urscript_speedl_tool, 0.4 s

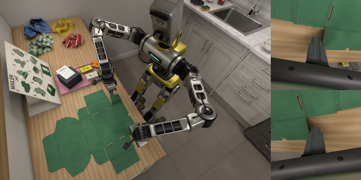R -99 805 518, 13 96 -23, -47 27 84, 0. L 51 804 251, -13 96 23, -48 -27 84, 0. Base. Camera 864, 6 81 58, 100 -7 0

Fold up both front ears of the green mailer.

speedl(in_tool([-0.002, -0.116, 0.038, 0.00, 0.00, 0.00]), a=5) # right
rq_move(255) # right
speedl(in_tool([-0.002, 0.116, 0.039, 0.00, 0.00, 0.00]), a=5) # left
rq_move(255) # left
set_base([0.000, 0.000, 0.000])
